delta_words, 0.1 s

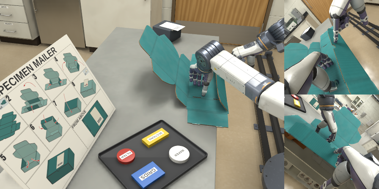R 376 550 942, -13 99 1, -98 -13 12, 75, tips 15 -12 123, 16 112 121, 6 44 75, -10 40 66, -21 39 60. L 235 577 876, -1 100 1, -8 1 -100, 50, tips 15 -15 124, 21 -80 125, 4 -80 125, -12 -80 122, -28 -82 109. Base. Camera 1374, 0 57 82, 100 0 0

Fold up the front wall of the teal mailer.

R right 22 up 30 near 2 ccw 3 tipright 5 open 1t500499499i499502499m500500500r500500500l500499500 L right 1 down 12 near 2 tipaway 0 close 2t499500501i501502500m500500500r500500500l500500500 B500500500
